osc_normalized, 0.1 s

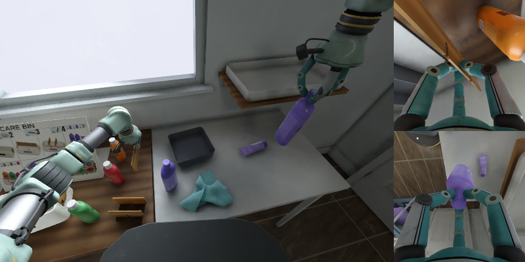R 458 -329 481, 0 0 -100, 91 -41 0, 20, tips 0 -17 146, 15 8 145, -17 10 147. L 639 273 96, 27 5 -96, -9 100 3, 0, tips 0 9 146, 4 -4 145, -6 -5 145. Base. Head -3 46. Camera 108 -5 723, 69 -3 -72, -5 -100 0

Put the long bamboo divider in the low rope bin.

[0.000, 0.000, 0.000, 0.000, 0.000, 0.000, 0.92, 0.000, 0.000, 0.000, 0.000, 0.000, 0.000, 0.000, 0.000, 0.000, 0.000, 0.000, 0.000, 0.000, 0.000, 0.000, 0.61, 0.000, 0.000, 0.000, 0.000, 0.000, 0.000, 0.000, 0.000, 0.000, 0.000, 0.000, 0.000, 0.000, 0.000]
